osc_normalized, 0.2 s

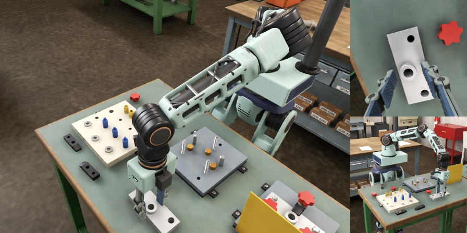R 648 128 899, 0 0 -100, -100 0 0, 52. Base. Camera 907 434 1543, -55 -53 -65, -73 68 7

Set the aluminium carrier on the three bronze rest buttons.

[0.000, 0.000, 0.000, 0.000, 0.000, 0.000, 0.25, 0.000, 0.000, 0.000]
